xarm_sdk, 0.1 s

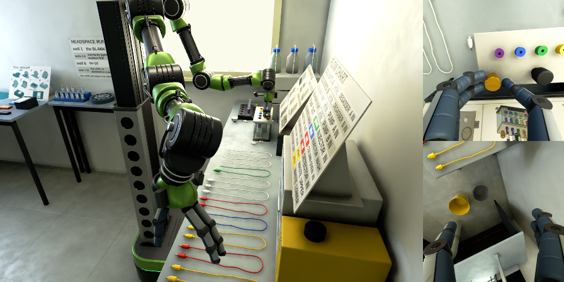R 342 -879 322, 17 -27 -95, 91 -33 26, 126, tips 0 -75 146, 12 74 147, -12 74 147. L 563 205 158, 0 -1 -100, 24 97 -1, 27, tips 0 23 145, 12 -21 146, -12 -21 146. Base. Camera 458 -1247 757, -13 87 -47, 99 13 -3
right.set_servo_cartesian([341.6, -878.8, 322.0, 164.9, 10.9, 67.1])
right.set_gripper_position(850)
right.move_thumb(0.0, -74.8, 145.6)
right.move_index(11.5, 73.6, 146.7)
right.move_middle(-11.5, 73.6, 146.7)
left.set_servo_cartesian([562.8, 205.2, 158.1, -179.2, 0.0, 165.9])
left.set_gripper_position(182)
left.move_thumb(0.0, 22.8, 144.7)
left.move_index(11.5, -21.1, 146.3)
left.move_middle(-11.5, -21.4, 146.2)
base.move(0.0, 0.0, 0.0)

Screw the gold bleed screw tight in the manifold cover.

right.set_servo_cartesian([341.6, -878.6, 322.2, 164.9, 10.9, 67.1])
left.set_servo_cartesian([562.5, 205.8, 159.5, -179.9, -0.3, 191.9])
left.set_gripper_position(201)
left.move_thumb(0.0, 23.8, 144.7)
left.move_index(11.5, -23.2, 146.2)
left.move_middle(-11.5, -23.4, 146.2)
base.move(-0.1, 0.1, 0.0)
